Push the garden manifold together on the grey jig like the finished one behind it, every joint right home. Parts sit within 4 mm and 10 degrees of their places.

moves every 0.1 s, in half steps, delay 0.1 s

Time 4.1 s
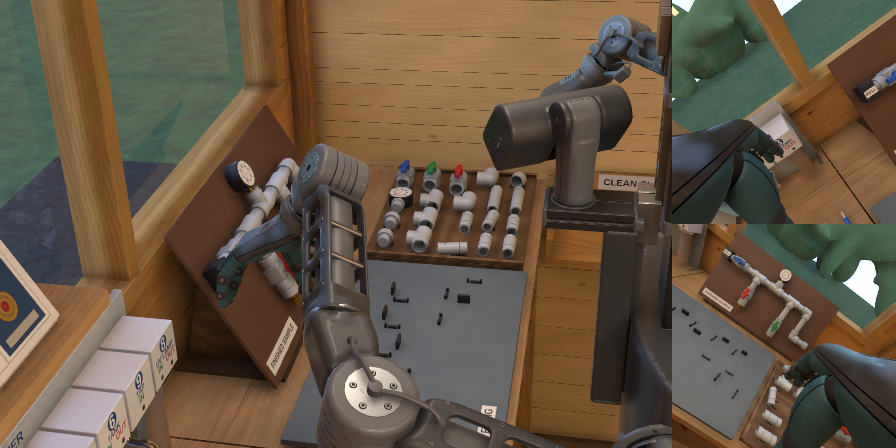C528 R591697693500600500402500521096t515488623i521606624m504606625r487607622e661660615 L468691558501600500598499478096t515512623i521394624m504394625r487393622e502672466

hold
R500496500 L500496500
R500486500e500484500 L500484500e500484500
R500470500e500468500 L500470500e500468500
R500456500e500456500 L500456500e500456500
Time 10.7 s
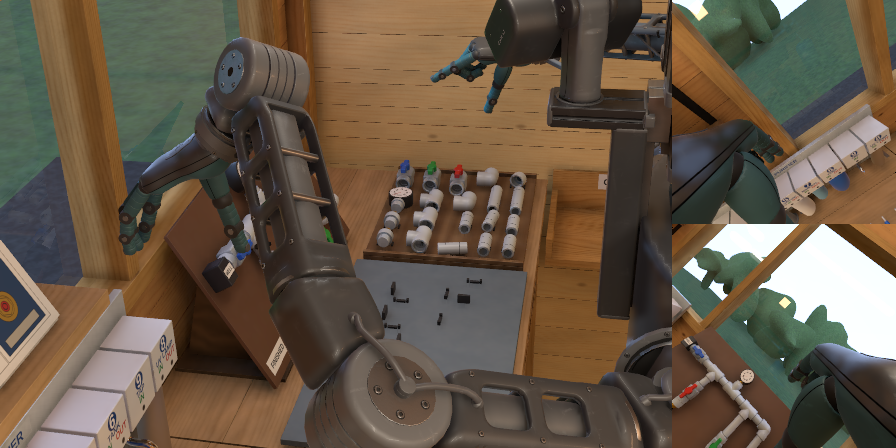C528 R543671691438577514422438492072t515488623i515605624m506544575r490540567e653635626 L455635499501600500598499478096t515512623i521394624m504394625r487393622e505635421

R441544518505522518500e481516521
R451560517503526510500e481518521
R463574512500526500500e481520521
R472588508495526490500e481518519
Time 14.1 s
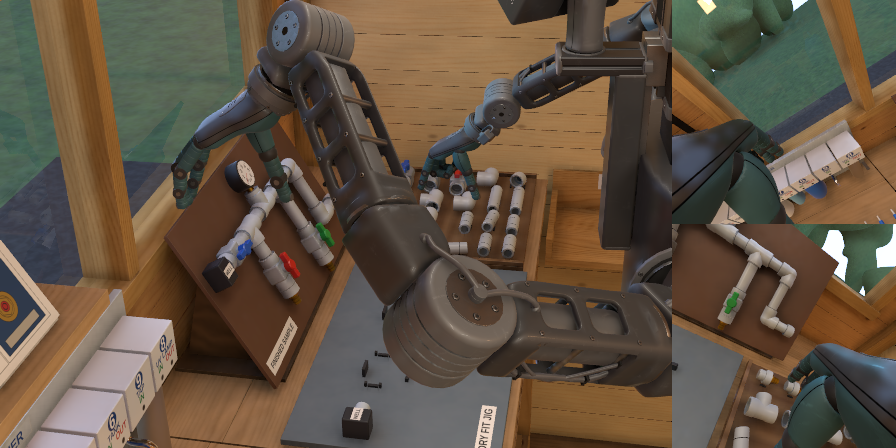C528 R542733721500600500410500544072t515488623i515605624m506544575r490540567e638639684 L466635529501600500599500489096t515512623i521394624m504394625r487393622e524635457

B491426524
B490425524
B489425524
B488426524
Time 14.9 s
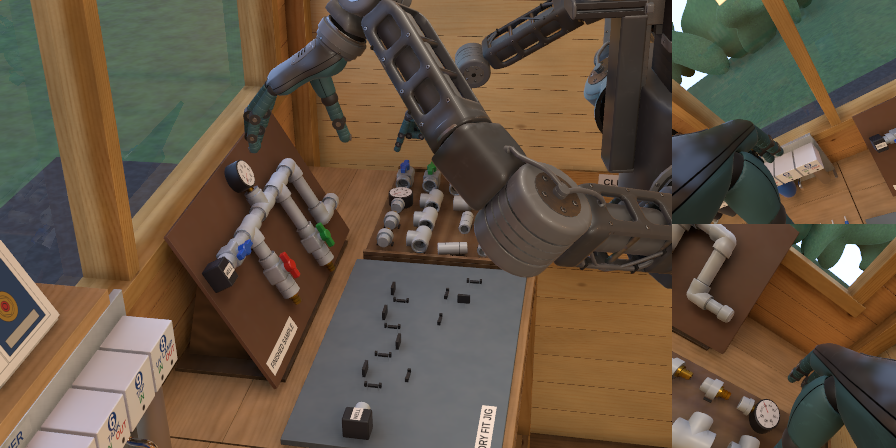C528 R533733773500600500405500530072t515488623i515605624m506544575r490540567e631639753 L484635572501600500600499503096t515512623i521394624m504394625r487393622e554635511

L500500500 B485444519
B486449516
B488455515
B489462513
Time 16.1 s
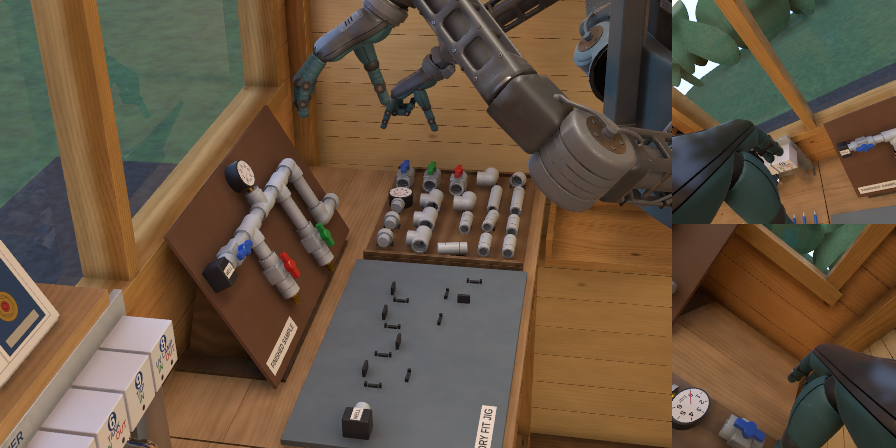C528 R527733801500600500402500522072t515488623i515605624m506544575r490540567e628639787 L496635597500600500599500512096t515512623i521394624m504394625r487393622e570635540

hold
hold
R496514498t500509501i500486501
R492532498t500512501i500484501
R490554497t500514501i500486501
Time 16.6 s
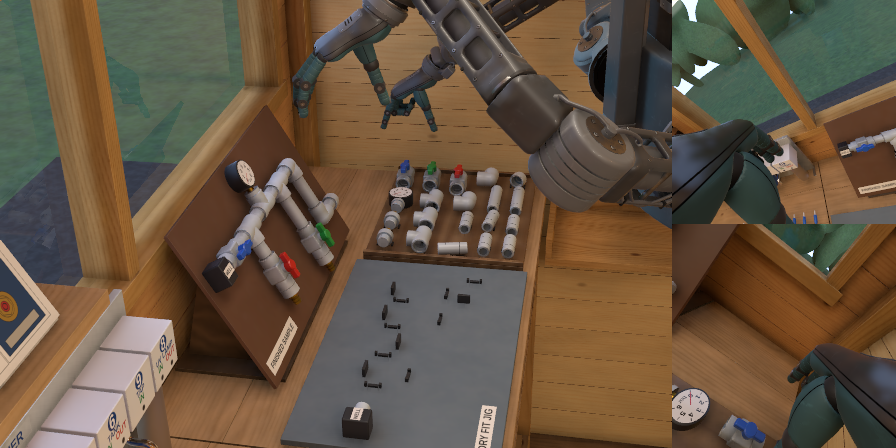C528 R527734801500600500402500522067t515490624i515601625m506544575r490540567e628639787 L497635597500600501599499512096t515512623i521394624m504394625r487393622e570635540

R490566499498500502500t500512500i500487500
R494560498t500513500i500487500
R498546500t500512500i500489500
R500524500t500512500i500490500
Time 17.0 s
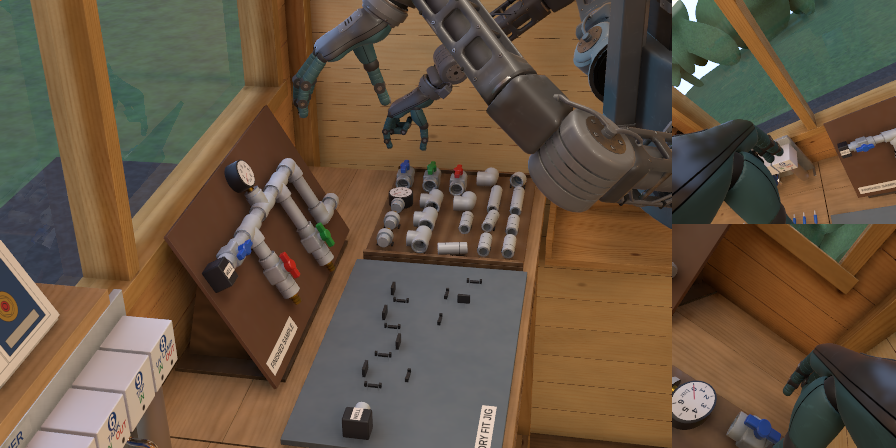C528 R525746801499600499402500522037t515510624i515579625m506544575r490540567e622645789 L497635597500600500599499512096t515512623i521394624m504394625r487393622e570635540

Rt500510500i500495500
Rt500501500i500499500
Rt500508499i501488498m500500499r500501498
Rt500504500i500498500m500500499r500500499
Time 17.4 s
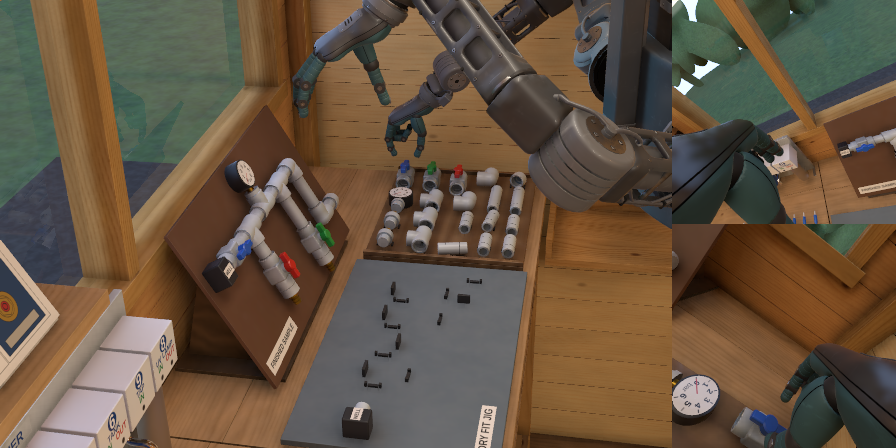C528 R525749801499600499402499522024t515519624i515573625m506544574r490540567e621646789 L497635597500600500599499512096t515512623i521394624m504394625r487393622e570635540

Rt500501500i499500500m501500500
R500506502t500500501m500500501r500500501
R500518502500498500500
R500530502t500501500
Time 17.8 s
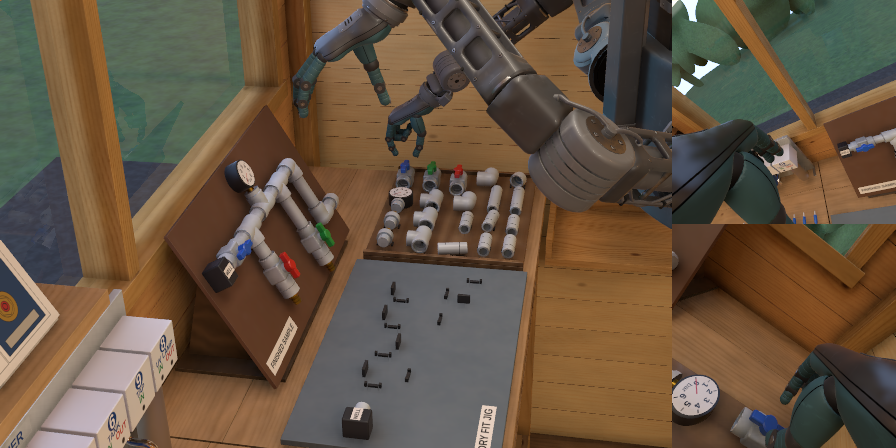C528 R525749801499600499402499522020t515522625i515570625m506544574r490540566e620647790 L497635597500600501599499512096t515512623i521394624m504394625r487393622e570635540

R500534500
R500532500
R500524500
R500514500
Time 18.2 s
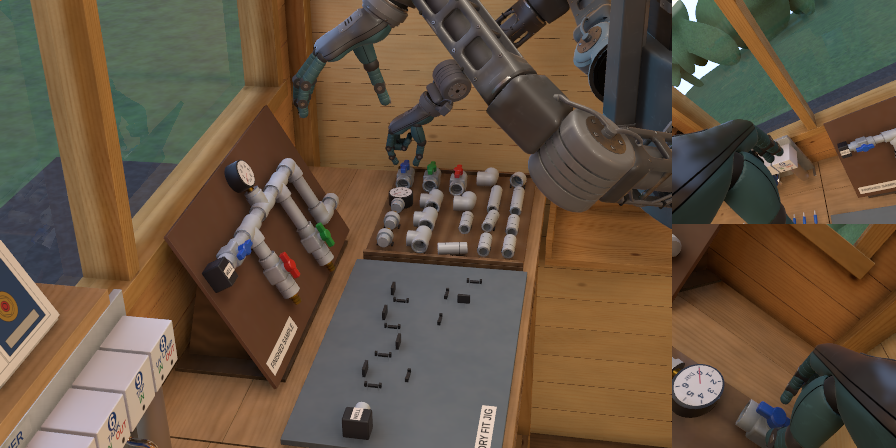C528 R525755801499600499402499521019t515523625i515570625m506544575r490540566e618649790 L497635597500600500599499512096t515512623i521394624m504394625r487393622e570635540

hold
hold
hold
Rt500511500i501490500
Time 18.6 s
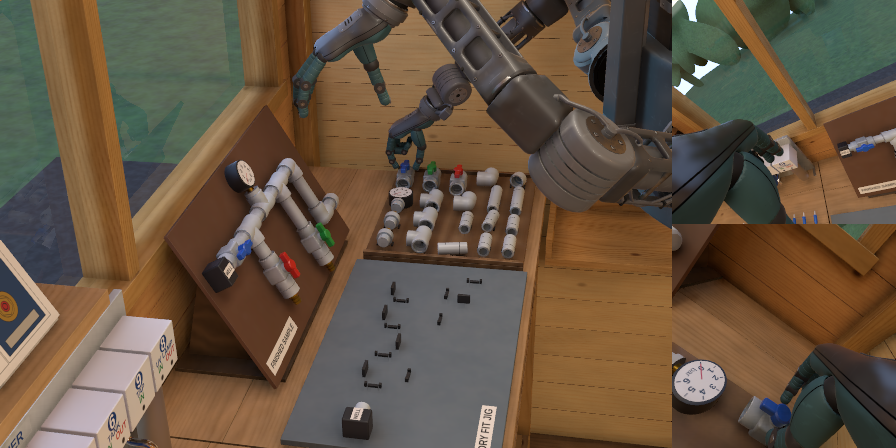C528 R525757801499600499402499521019t515523625i515570625m506544575r490540566e618650790 L497635597500600500599499512096t515512623i521394624m504394625r487393622e570635540

Rt500505499i501496499m500500499r500500499
Rt500504500i500497500m500500499r501500500
Rt500504500
Rt500503500i500502500
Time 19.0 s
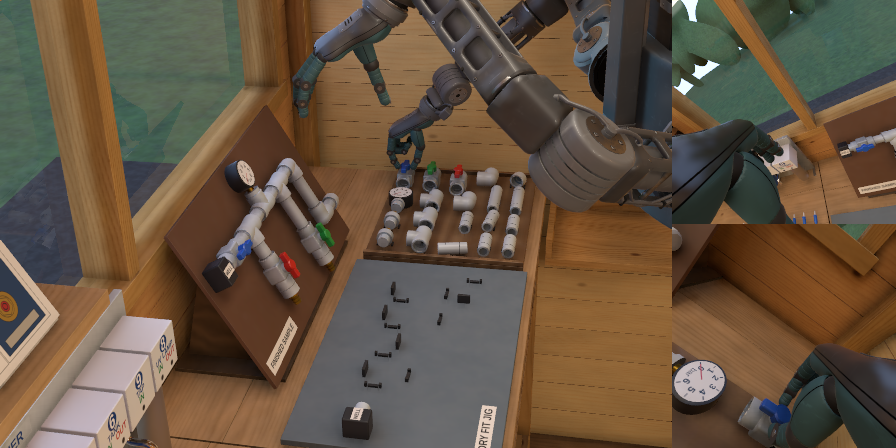C528 R525757801499600499402499521011t515529624i515565625m506544574r490540566e618650790 L497635597500600500599499512096t515512623i521394624m504394625r487393622e570635540

Ri500499500m500500501
Rt500505498i500494498m500500499r499500499
Rt501507498i501490498m500500497r499500497
R500492500t501505498i501493498
R500476500t500506499i501494499m500500497r500500497
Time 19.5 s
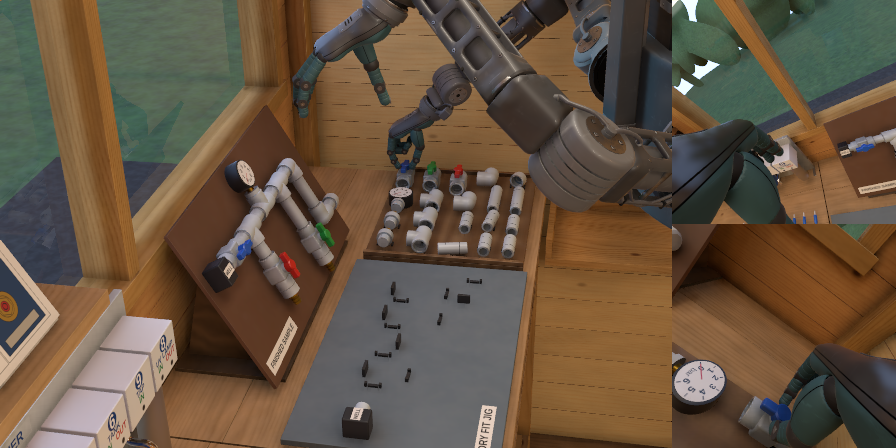C528 R525757801499600499402499521007t515532624i515564625m506544572r490540564e618650790 L497635597500600500599499512096t515512623i521394624m504394625r487393622e570635540

R500454496t500506498m500500497r500500497
R499436490t500507498m500500497
R496432466t501508498i501492498m500500497r500500497
R490442430t501509497i501490497m500500497
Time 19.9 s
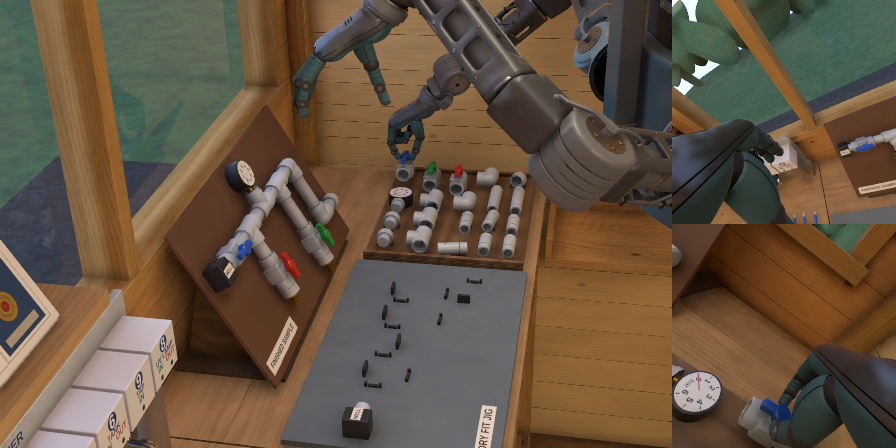C528 R525747800499600499402499521007t515532624i516564625m506544568r490540561e622644789 L497635597500600501599499512096t515512623i521394624m504394625r487393622e570635540

R486460401t501511497i501489497m500500497r500501497
R487480389t501513496i502487496m500500497
R485494385t501514496i502486496r500501498
R485500385m500501498r500501498
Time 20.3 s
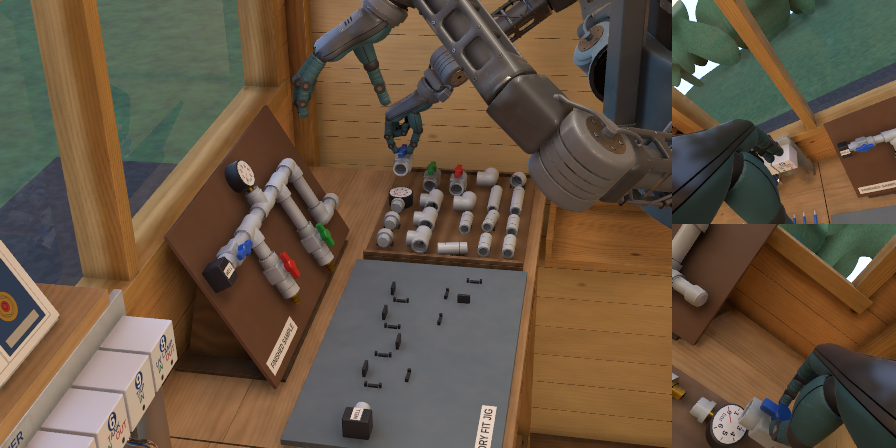C528 R523740780499600500402499521006t515532624i515564625m507544564r490541557e624645789 L497635597500600500599499512096t515512623i521394624m504394625r487393622e570635540

R485500385
R485500385r500501499
R485502383
R485502385
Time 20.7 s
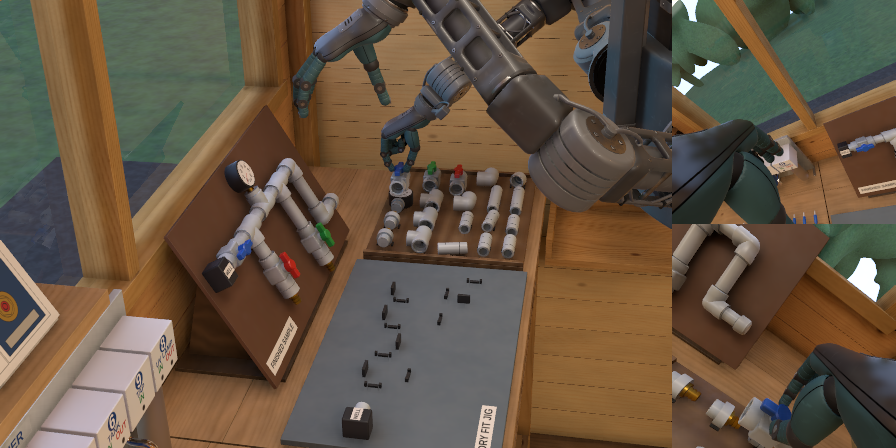C528 R520740756499600500402499521007t515533624i515564625m507545563r490543556e616653791 L497635597500600500599499512096t515512623i521394624m504394625r487393622e570635540

R487500385
R487500385
R485500383
R485500383
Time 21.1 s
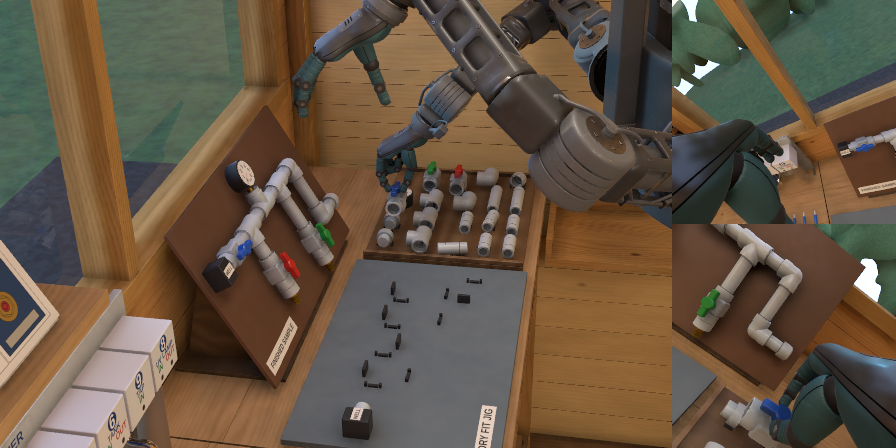C528 R518740732500600500402500521007t515533624i515564625m507545563r490543556e601665790 L497635597500600500599499512096t515512623i521394624m504394625r487393622e570635540

R485500383e406570468
R485500385e403566458
R485500385e400564444
R487500385
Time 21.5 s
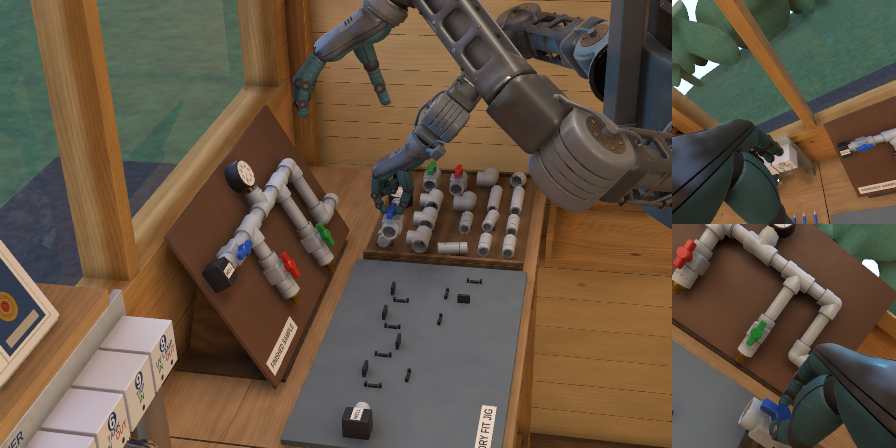C528 R515740708500600499402500521007t515533624i515564625m507545563r490543556e581680781 L497635597500600500599499512096t515512623i521394624m504394625r487393622e570635540

R487500385
R485500385
R485500385e419546411
R487500383e422536402
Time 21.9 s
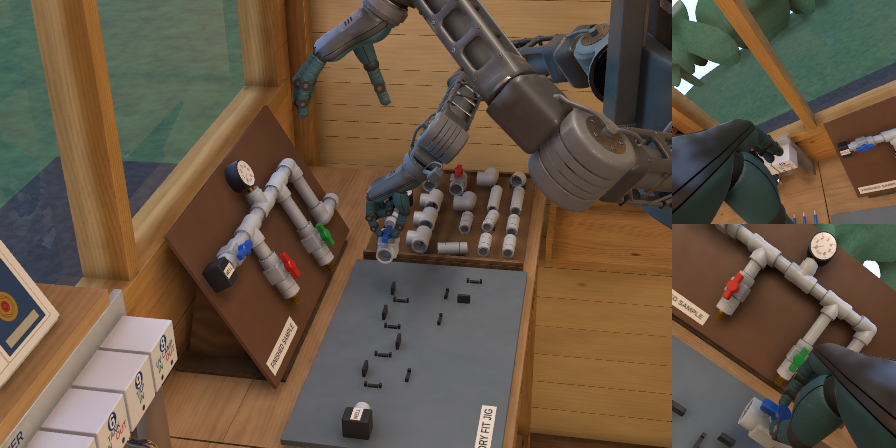C528 R512740684500600499402500521007t515533624i515564625m507545563r490543556e563691764 L497635597500600500599499512096t515512623i521394624m504394625r487393622e570635540

R485500385e432532400
R487500385e440528393
R487500385e447522391
R487500385e455516388
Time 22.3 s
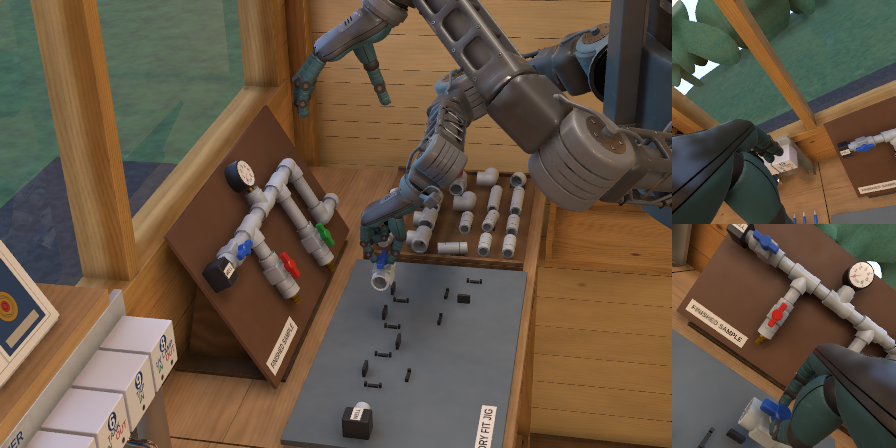C528 R510740660500600500402500521007t515533624i515564625m507545563r490543556e550697743 L497635597501600500599499512096t515512623i521394624m504394625r487393622e570635540

R487500385e463510388
R485498385e471506386
R485498385e479502385
R487500385e485496387
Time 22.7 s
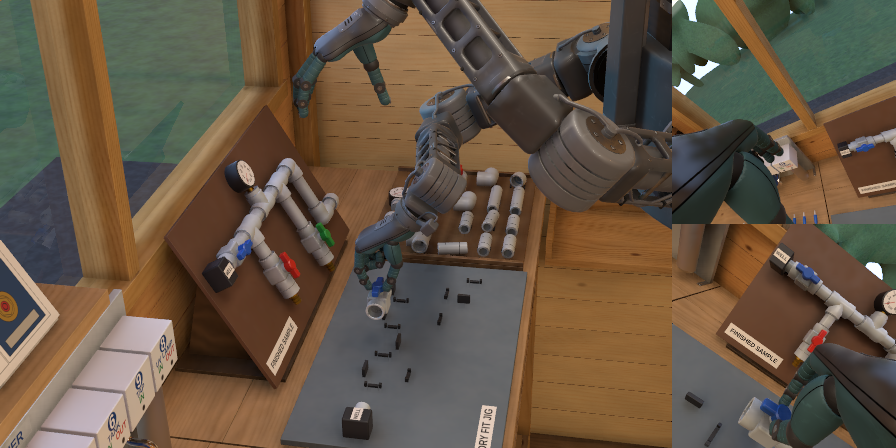C528 R507740639500600500402500521007t515533624i515564625m507545563r490543556e545698725 L497635597500600500599499512096t515512623i521394624m504394625r487393622e570635540

R487500385
R485502387
R488506395
R489514409e506474407
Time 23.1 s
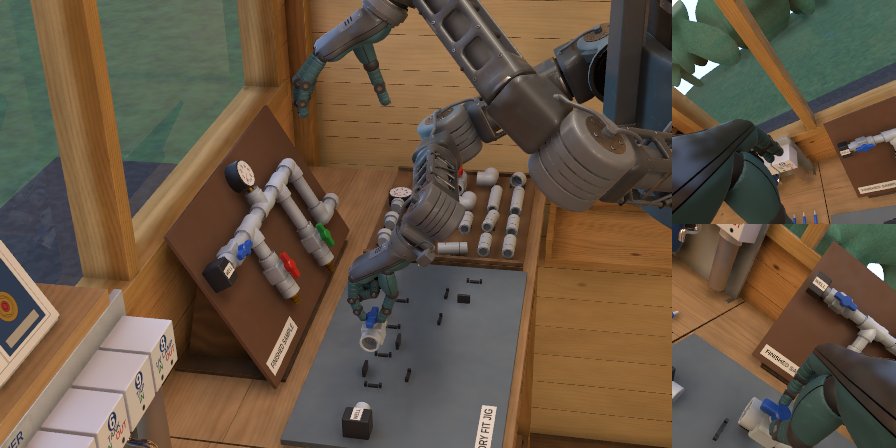C528 R504740612501600500402501521007t515533624i515564625m507545563r490543556e544697695 L497635597501600500599499512096t515512623i521394624m504394625r487393622e570635540

R492522432e502466432
R492528460i502485495e499470458
R497526482e499484480
hold
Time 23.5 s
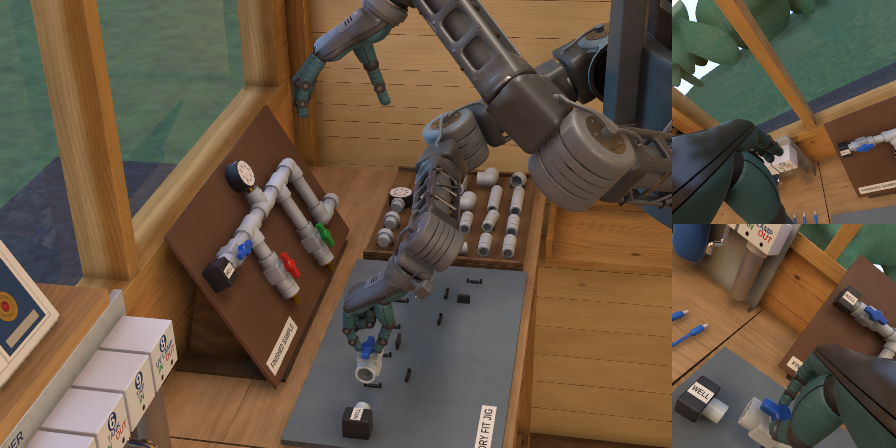C528 R503745600501600500402501521007t515532624i515563625m507545563r490543556e545691685 L497635597500600500599499512096t515512623i521394624m504394625r487393622e570635540

hold
hold
R498500500
hold
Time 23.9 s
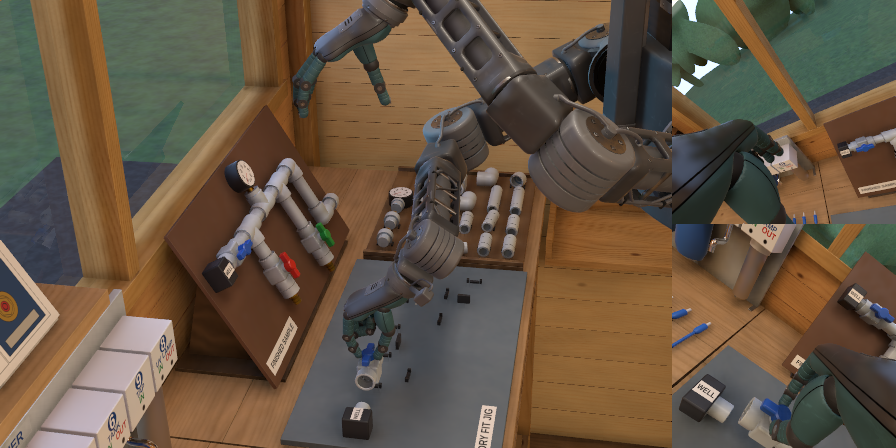C528 R503746600500600500402500521007t515532624i515563625m507545563r490543556e544691685 L497635597500600500599499512096t515512623i521394624m504394625r487393622e570635540

R500500500
R500504498
R498512498
R498520496
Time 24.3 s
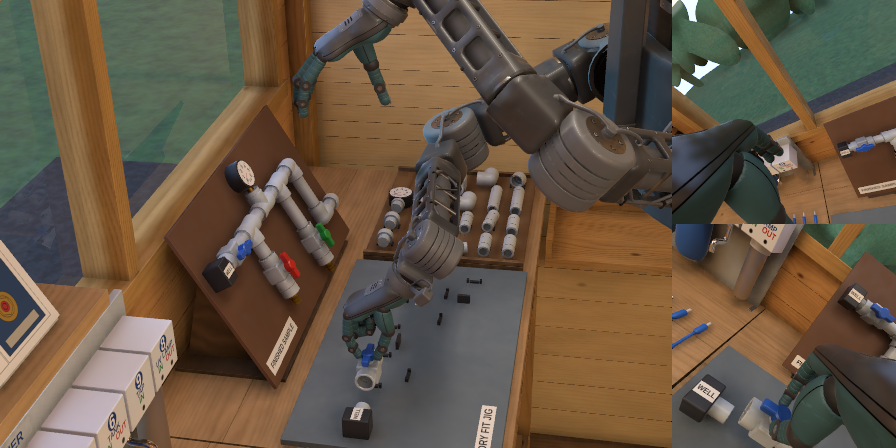C528 R503747599500600499402501521007t515532624i515563625m507545563r490543556e545692685 L497635597500600501599499512096t515512623i521394624m504394625r487393622e570635540

R498524494
R498528494
R498528494
R498526496500502500500
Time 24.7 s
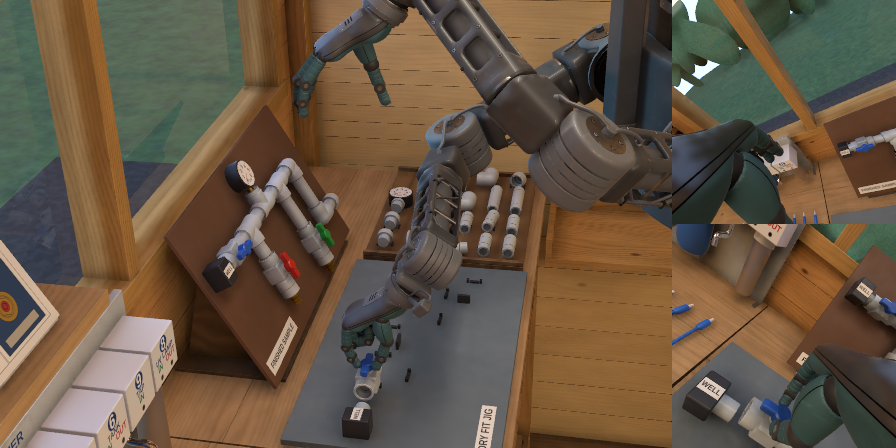C528 R502752598501600499402501521007t515532624i515563625m507545563r490543556e546694683 L497635597500600500599499512096t515512623i521394624m504394625r487393622e570635540

R498522496
R498518498
R500512500
R500506500
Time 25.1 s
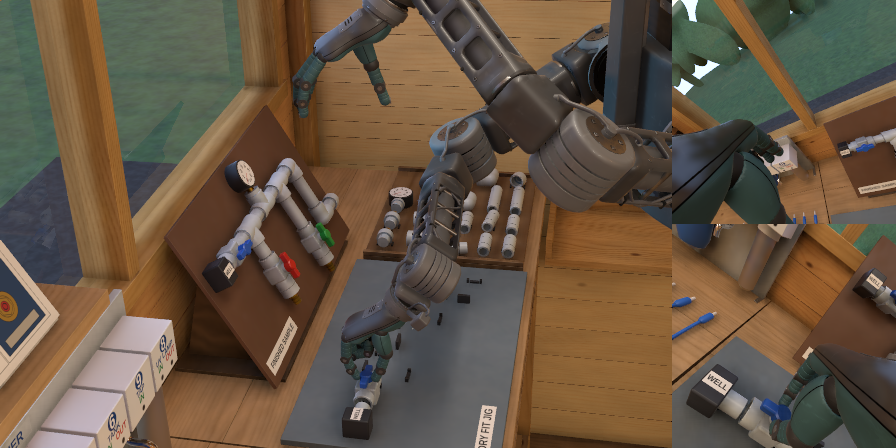C528 R502757598501600499402501522007t515532624i515563625m507545563r490543556e548695681 L497635597500600500599499512096t515512623i521394624m504394625r487393622e570635540

R500502500
hold
hold
R500500498
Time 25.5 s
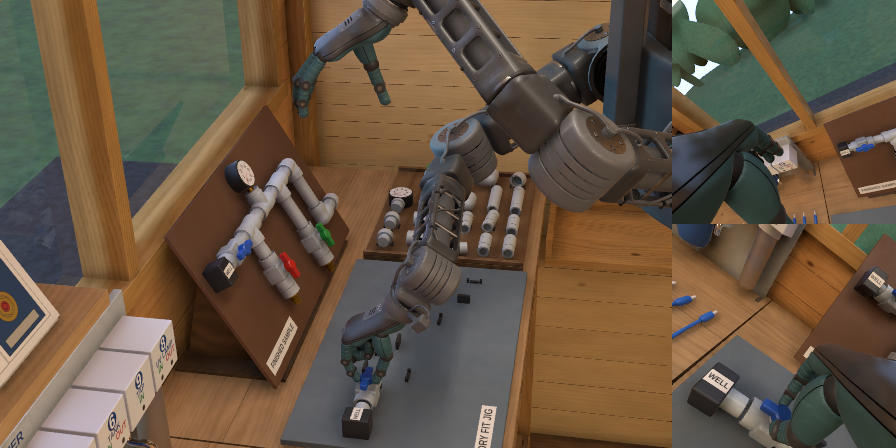C528 R502757598500600499402501522007t515532624i515563625m507545563r490543556e548695681 L497635597500600500599499512096t515512623i521394624m504394625r487393622e570635540

R500498494500498500500
R499498490
R499498488
R499498488
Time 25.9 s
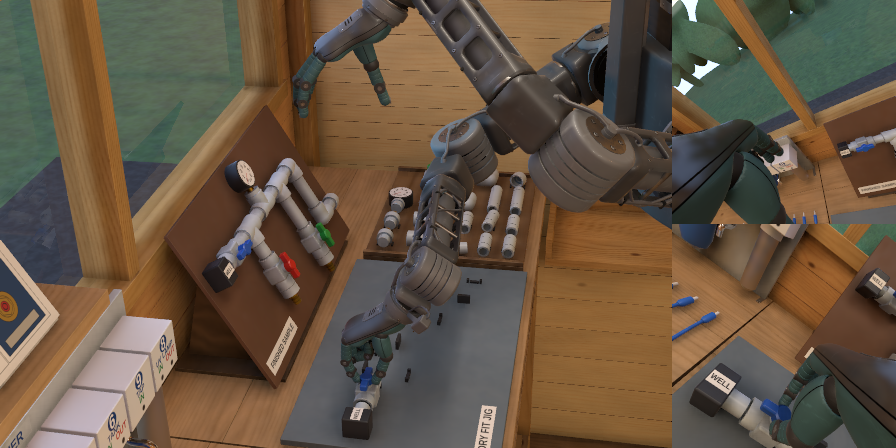C528 R502757597500600500402501521007t515532624i515563625m507545563r490543556e548695680 L497635597500600501599499512096t515512623i521394624m504394625r487393622e570635540

R497500488
R497500488
R497500488
R498500492
